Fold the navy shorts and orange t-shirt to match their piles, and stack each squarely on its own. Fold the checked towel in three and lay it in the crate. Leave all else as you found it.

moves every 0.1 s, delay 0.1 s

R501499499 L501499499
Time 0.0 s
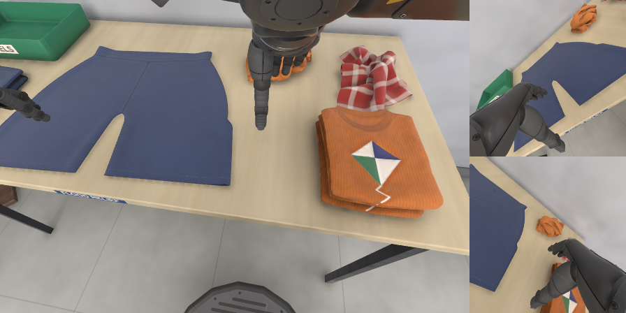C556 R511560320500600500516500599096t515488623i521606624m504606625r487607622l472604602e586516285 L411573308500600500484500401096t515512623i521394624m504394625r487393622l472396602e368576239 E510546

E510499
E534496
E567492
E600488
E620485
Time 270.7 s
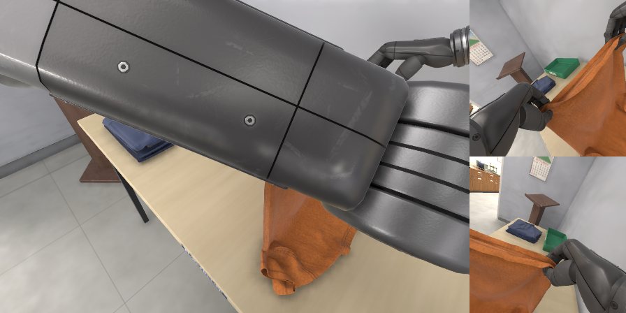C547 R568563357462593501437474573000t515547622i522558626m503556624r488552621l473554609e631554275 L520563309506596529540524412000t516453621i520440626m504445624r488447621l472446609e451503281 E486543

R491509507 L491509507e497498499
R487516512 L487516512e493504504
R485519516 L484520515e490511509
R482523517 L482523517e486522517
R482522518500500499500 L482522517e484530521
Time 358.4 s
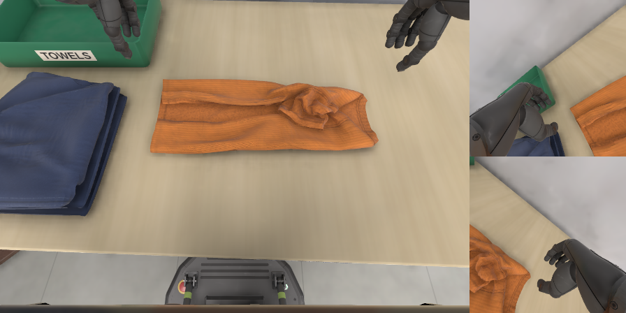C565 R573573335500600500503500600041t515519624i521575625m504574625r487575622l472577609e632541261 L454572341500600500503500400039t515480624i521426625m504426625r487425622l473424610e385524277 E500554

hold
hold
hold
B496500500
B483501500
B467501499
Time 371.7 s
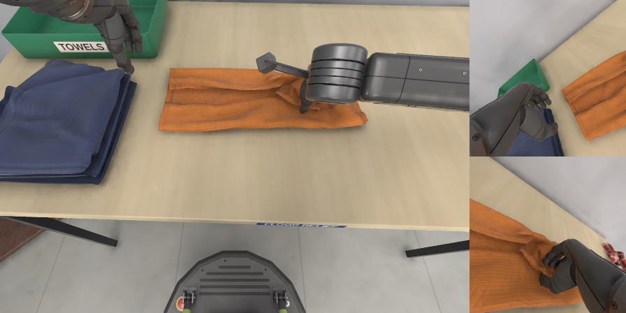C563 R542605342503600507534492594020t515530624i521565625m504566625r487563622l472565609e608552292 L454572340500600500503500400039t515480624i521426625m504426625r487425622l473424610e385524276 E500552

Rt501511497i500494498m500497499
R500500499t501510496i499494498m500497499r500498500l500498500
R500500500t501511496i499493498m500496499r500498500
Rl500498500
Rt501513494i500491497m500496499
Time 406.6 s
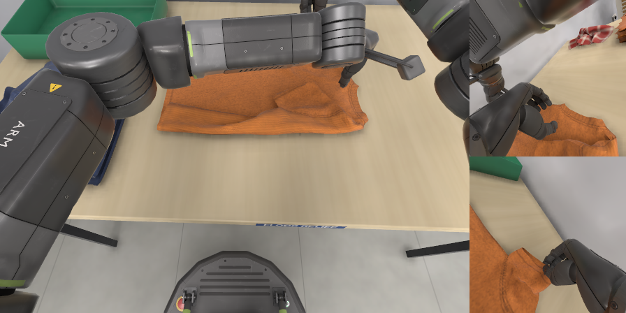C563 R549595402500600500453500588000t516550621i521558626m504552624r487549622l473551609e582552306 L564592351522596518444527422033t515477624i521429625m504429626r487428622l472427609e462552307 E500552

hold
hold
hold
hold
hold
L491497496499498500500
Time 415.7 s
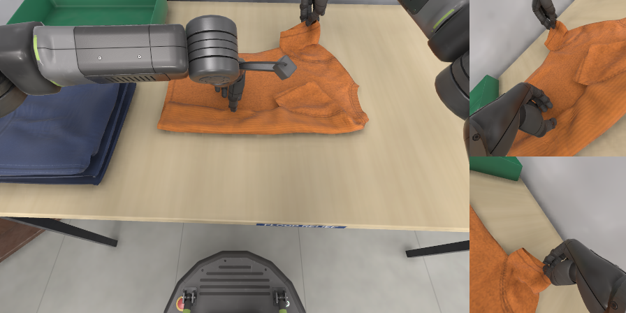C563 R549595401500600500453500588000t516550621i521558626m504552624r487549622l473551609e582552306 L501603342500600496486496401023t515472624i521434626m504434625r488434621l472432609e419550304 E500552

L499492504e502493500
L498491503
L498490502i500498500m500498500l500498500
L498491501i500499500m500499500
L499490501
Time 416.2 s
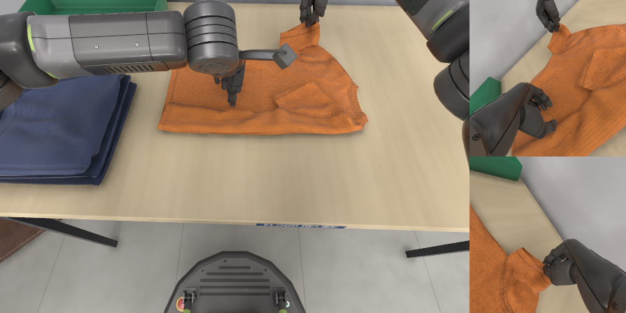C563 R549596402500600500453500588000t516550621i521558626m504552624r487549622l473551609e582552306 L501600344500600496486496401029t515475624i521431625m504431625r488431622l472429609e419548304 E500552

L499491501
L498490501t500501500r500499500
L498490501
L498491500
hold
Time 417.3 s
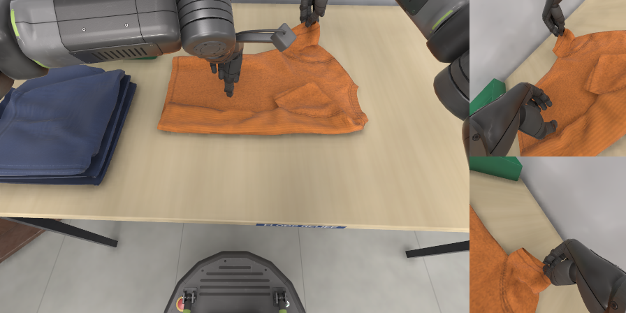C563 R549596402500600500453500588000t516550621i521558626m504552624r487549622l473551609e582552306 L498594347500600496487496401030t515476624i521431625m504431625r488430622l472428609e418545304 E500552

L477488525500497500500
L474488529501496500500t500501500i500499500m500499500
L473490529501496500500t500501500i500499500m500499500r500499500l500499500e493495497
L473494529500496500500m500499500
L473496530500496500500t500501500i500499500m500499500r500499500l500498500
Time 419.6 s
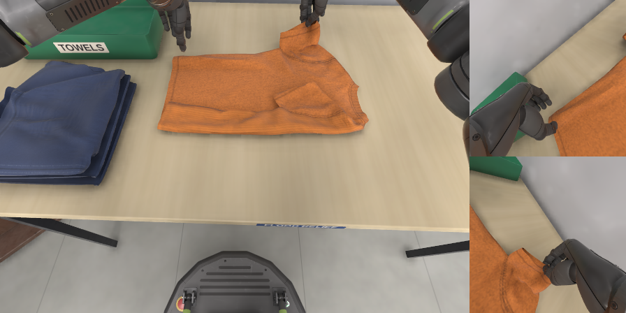C563 R550595401500600500453500588000t516550621i521558626m504552624r487549622l473551609e582552306 L470592381499600496500496400035t515478624i521428626m504428625r488427622l472425609e413547302 E500552

L501509504
L501508504
L501508503
L501508502
L500509502
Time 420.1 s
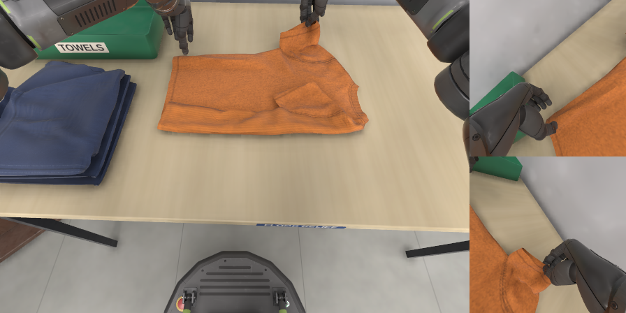C563 R549595401500600500453500588000t516550621i521558626m504552624r487549622l473551609e582552306 L470597383499600496500496400035t515478624i521428626m504428625r488427622l472425609e415548302 E500552

L500509502
L500509502
L500509502
L500509501
L500509501
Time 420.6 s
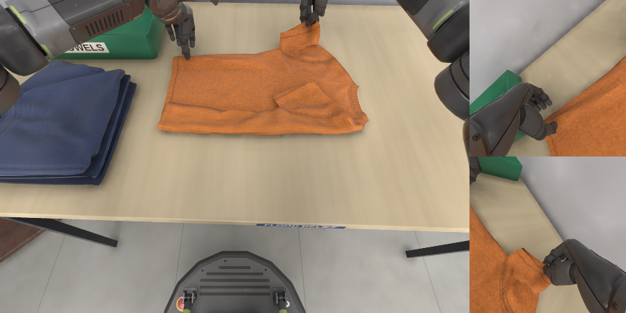C563 R549595401500600500453500588000t516550621i521558626m504552624r487549622l473551609e582552306 L470602385500600496500496400035t515478624i521428626m504428625r488427622l472425609e416551303 E500552

L499509500
L499509499
hold
L500501499
hold
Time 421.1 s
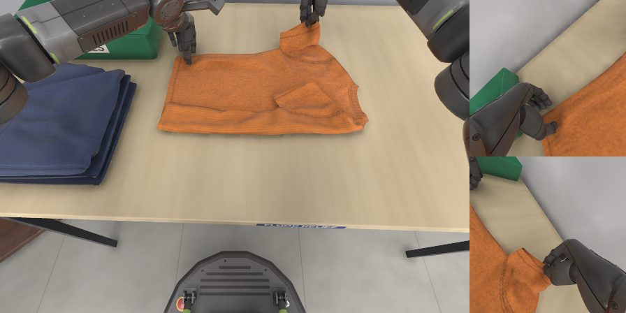C563 R550595402500600500453500588000t516550621i521558626m504552624r487549622l473551609e582552306 L470606385500600497500497400035t515478624i521428625m504428625r488427622l472425609e416553303 E500552

Lt501500500
hold
Lt501498500i500502500m500502500r500503500l501502500
L500501498t501495500r500507500l501506500
Lt501490498i500505499m500503499
L500501497t501481495i499510497m500505498r500505500l500505500
L499501497t501481494i499511497m500506498r500503500l500503500
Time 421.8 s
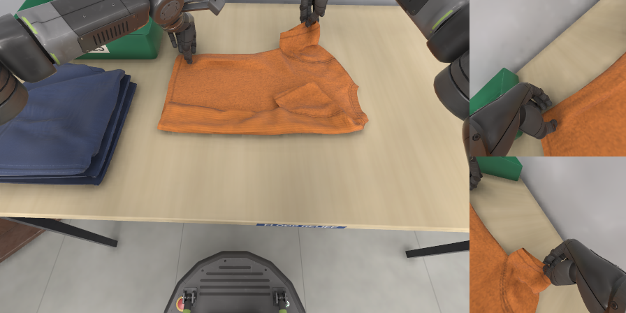C563 R549596402500600500453500588000t516550621i521558626m504552624r487549622l473551609e582552306 L470606385500600497500497400026t516472624i521431625m504431625r488434622l473431610e417554303 E500552

L499500497t502479493i499512497m500507498l500503500
Lt502483494i500510498m500506499r500502500l500503500
L500498497t501487495i500509498m500506499r500503500l500503500
Li500510497m500505499r500504500l500504500
L500499498t501489495i500511497m500505499r500504500l500504500
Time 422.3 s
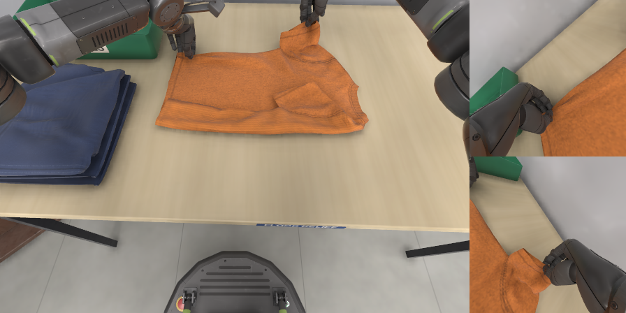C563 R549595401500600500453500588000t516550621i521558626m504552624r487549622l473551609e582552306 L470607384500600496500496400000t517454618i521440623m504439623r488437622l473435610e416554303 E500552

L500499498t501489495i500512496m500505499r500504500l500504500
L500499497t501488494r500503500l500503500
Lt502487494i499513495m501504499r500503500l500503500
L499499498t502486494m501504499
L499499498i499514495r500502500l500502500
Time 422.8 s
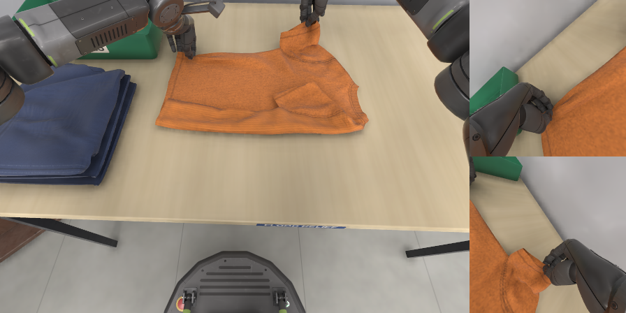C563 R550595401500600500453500588000t516550621i521558626m504552624r487549622l473551609e582552306 L470607383500600496500496400000t517453619i521441624m504443623r488443622l472441610e415554303 E500552

L500499497m500504499
Lt502486494i499515495m500505499r500502500l500502500
hold
Lt503485493i498515495m500506498r500502500l500502500
Lt503484492i498516494r500502500l500502500
Lm500507498r500502500
Lt503483492i499516494r500502500l500502500
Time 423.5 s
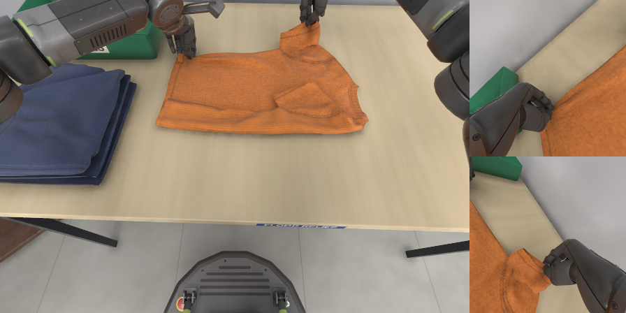C563 R549595402500600500453500588000t516550621i521558626m504552624r487549622l473551609e582552306 L470606383500600496500496400000t515452620i521442625m504444624r488446622l472444610e415554303 E500552

hold
Li498517493m501507497r500502500
Lt503482491m501508497l500501500
hold
Ll500501500
Li499518493
R500498498 L499500499
R499494497500502500500 L499498498501500500500m501508496r500501500
R499489495501504500500 L500494498t503481490l500501500
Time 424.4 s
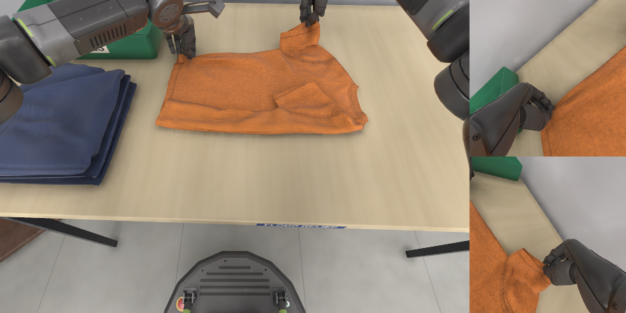C563 R549595401500600500453500588000t516550621i521558626m504552624r487549622l473551609e582552306 L470606383500600497500497400000t515452620i522443626m504444625r488449622l472447610e415554303 E500552

R498483490502506501500 L500490497502500500500
R499480487502508501500e520490492 L500487497m500509496e497493499
R498480485502509501500e519488492 L500488496502500500500e497493499
R498482484502509501500 L499489496503500500500e496495498
R497483483502508501500 L499490495i497518492
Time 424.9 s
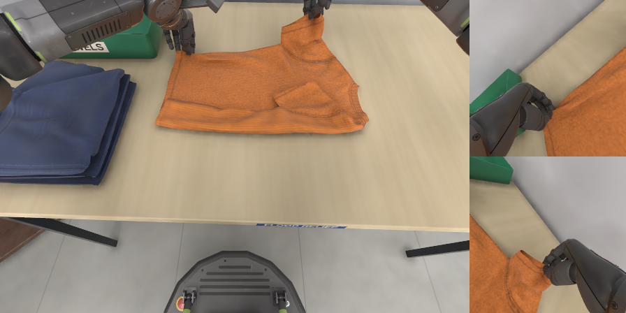C563 R549588397499600503464497593000t516550621i521558626m504552624r487549622l473551609e591548302 L470602382500600499500499400000t515452621i523443626m504445625r488450622l472448610e413551302 E500552

R497484482501508500500 L500491494502500499500
R498485481501508500500 L500491494503500499500
R498486480501508501500 L499492493503500500500
R498488478502508501500 L499493492502500500500r500501500
R497491477502509500500 L500494491503500500500
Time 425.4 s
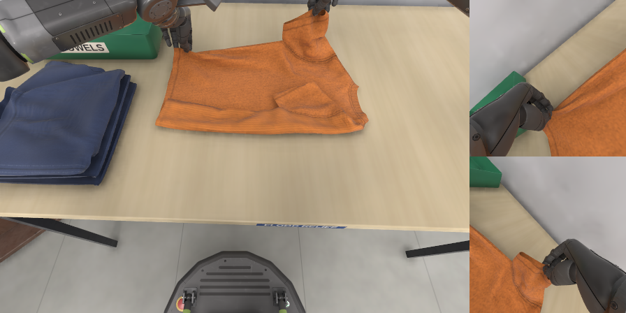C563 R548580388499600506478494597000t516550621i521558626m504552624r487549622l473551609e600544297 L470598380500600504500504400000t514452620i519442626m503445625r488450622l472448610e410550300 E500552

R498493477502509500500 L499494491503500500500
R498494477502509500500 L499495490503500500500
R498496477502509500500 L499496490503500500500
R497497476502509500500 L500497490503500500500
R498498476502509500500e507495494 L500498491503500500500
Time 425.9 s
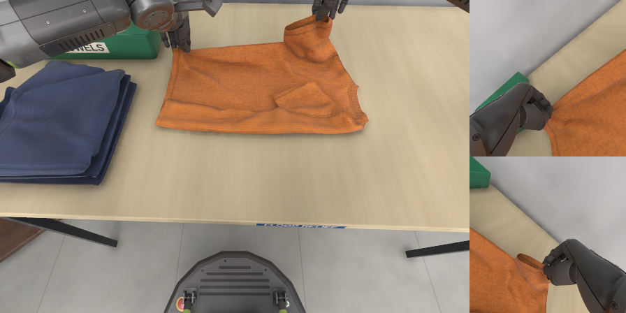C563 R547577377500599511494489599000t516550621i521558626m504552624r487549622l473551609e606542293 L470596376500600510500510400000t515450620i519444625m503445625r488451622l472448610e406549298 E500552

R498499477502509500500 L500499491503501500500
R498501477501508500500 L499500491503500500500
R498504477501506500500 L499500491502500500500
R498507478501506500500 L500501491502500500500
R498509478501506500500 L500501492502500500500e497499498
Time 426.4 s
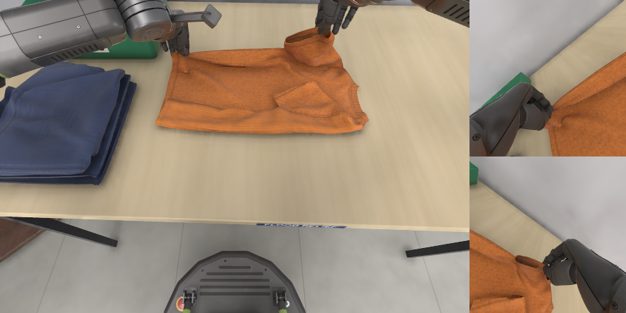C563 R546578365501599514509486599000t516550621i521558626m504552624r487549622l473551609e610541290 L470596371500599515500515401000t515450620i519444625m503446625r488451622l472448610e403550297 E500552

R499510479502506500500 L500502492502500500500
R499510479502506499500 L500502493503500500500
R498512480501506499500 L500504493503500500500
R498512481501506500500 L500503493502500500500
R498514482501507500500 L499504493502500500500
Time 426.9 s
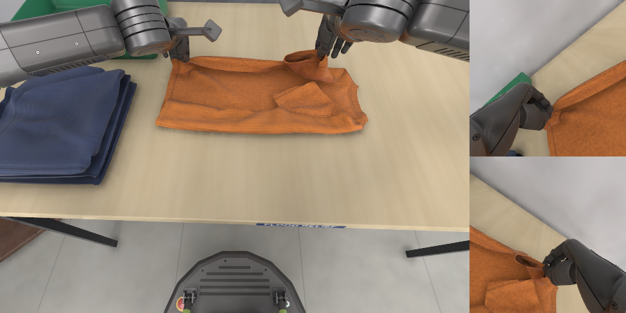C563 R546583355504598517520482596000t516550621i521558626m504552624r487549622l473551609e612543289 L470597368500598519500519402000t515450620i519444625m503446625r488451622l472448610e400551295 E500552

R498515484501507499500e496503504 L499504493502500500500
R498517485501507499500 L499505494502500500500
R498516487501506500500 L500504495502500500500
R499516488501505500500 L500504495502500500500
R499514490501505499500 L500503496
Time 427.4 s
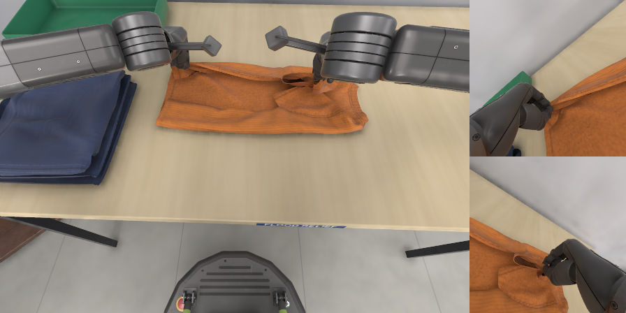C563 R545592347506598519531480593000t516550621i521558626m504553624r487549622l473551609e610547291 L470600366500597523500523403000t515450620i519444625m503446625r488451622l472448610e399553294 E500552

R499511493 L500503497501500500500
R499507496500502500500 L500502498
hold
R500500498
hold
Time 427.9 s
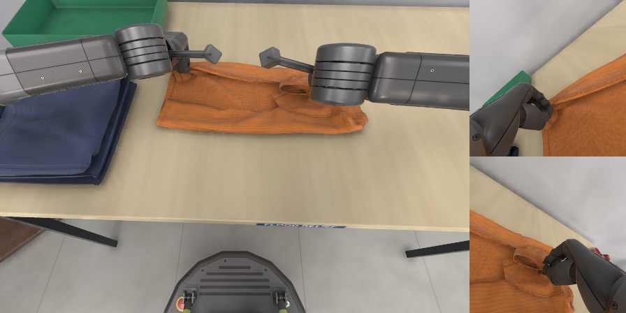C563 R545598344508598519536479591000t516550621i521557626m504553624r487549622l473551609e609550292 L470602365500597524500524403000t515450620i519444625m503446625r488451622l472448610e398554294 E500552

hold
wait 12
R500499498 L499496496
R499500496 L499494493
R499501494 L500494492
R499501494 L500496491
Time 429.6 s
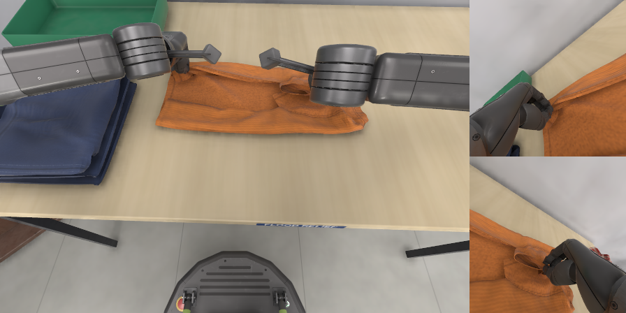C563 R545598343508598519536479591000t516550621i521557626m504553624r487549622l473551609e609550292 L470601363500597524500524403000t515450620i519444625m503446625r488451622l472448610e398554293 E500552

R499501495 L499498491
R499501495 L499499490
R499502495 L500501490
R500501496 L500502491
R500500497
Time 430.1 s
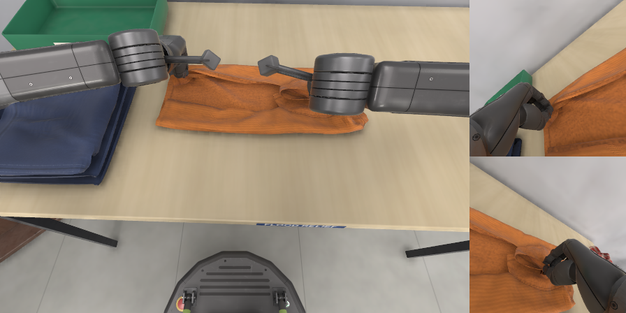C563 R544599341508598519536479591000t516550621i521557626m504553624r487549622l473551609e609551292 L470601359500597524500524403000t515450620i519444625m503446625r488451622l472448610e396554292 E500552

hold
hold
hold
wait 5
R500502497499501500500 L500500499
R499505495498502501500 L500501498499500500500e501497501
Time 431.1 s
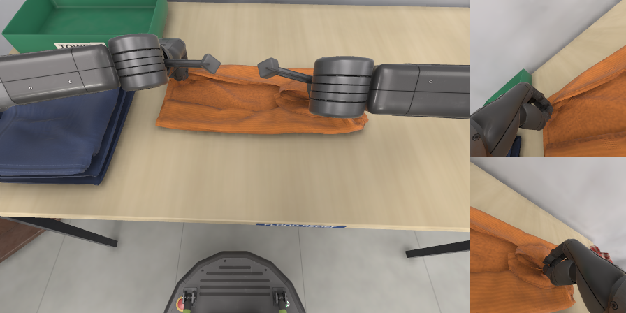C563 R544599340508598519536479591000t516550621i521558626m504553624r487549622l473551609e609551292 L470601358500597524500524403000t515450620i519444625m503446625r488451622l472448610e396554292 E500552

R499506494497502502500 L500502498498500500500
R499504494497502502500 L500501498498500500500t503483491
R500502493497502501500t502512494i499485494m501497499r500502500l500502501e499498501 L500500497t502490496i501513495m501505497r500497500l500498500
R499501492498501501500t500498500i499493497m501501500r500505500l499506500 L499499495499500500500t501504502i501505498m501500499r500494500l500495500
R498500491t499483503i500504499m500509501r500514501l500510500 L499498493t500519504i501493500m501491500r500484501l500488500
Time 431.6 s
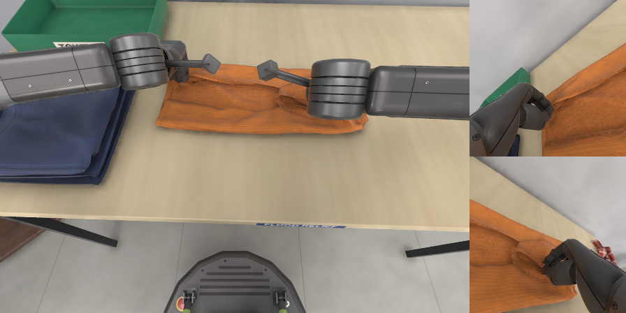C563 R544602336506599513540485590000t516549621i522557626m504553624r487551621l472553609e609551292 L470602356500598521500521402000t516450620i521444626m503445625r488448622l472446610e396553292 E500552

R498499491499500500500t499486504i499499499m500504501r500507500l500505500 L499498491t499516505i500499500m501497500r500493500l501495500
R498498492498500500500t499480504i500505499m500509501r500508500l500508500 L500498491498500500500t499521504i500494500m500492500r500492499l499491500
R498498492497500501500t500492501i500502500m500503500r500502499l500504500 L500498491497500500500t500507501i500498500m500498500r500499499l500497500
R498497492497500502500t500492500i500508500m500508500r500508500l500508500 L500497492496500500500t500508500i500492500m500493500r500493500l500491500
R499496492496500502500t500500499i500502501m500501500r500502500l500503500 L499496492496500500500t500499500i500498500m500499500r500498500l501498500
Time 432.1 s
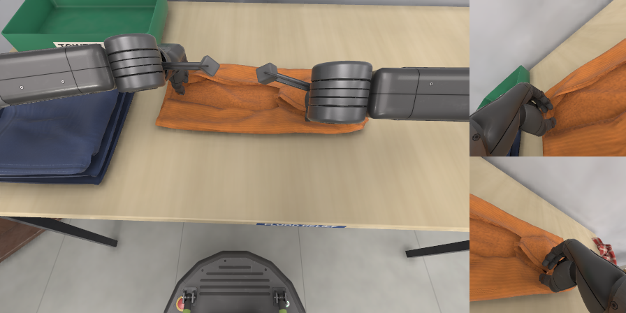C563 R543602333505599510540489591017t515530625i521561625m504562625r487561621l472563609e609551292 L470602353500598518500518402017t515470625i521438625m504437625r487438621l472436610e395553291 E500552

R499494493496498502500t500496500i500506500m500505500r500506500l500507500 L500494493496500500500t500505500i500494500m500494500r500494500l501494500
R500492495496497501500t500499500i500502500m500501500r500502500l500503500 L500492495496500500500t500501500i500498500m500498500r500498500l500498500
R500491497497496501500t500493500i500507500m500507500r500507500l500507500 L500491497t500506500i500494500m500494500r500494500l500493500
R500491498498497501500t500498500i500501500m500502500r500501500l500501500 L500490498498500500500t500501500i500499500m500499500r500499500l500498499
R500490499498497501500t500495500i500505500m500505500r500505500l500505500 L500491498t500504500i500496500m500496500r500496500l500496499
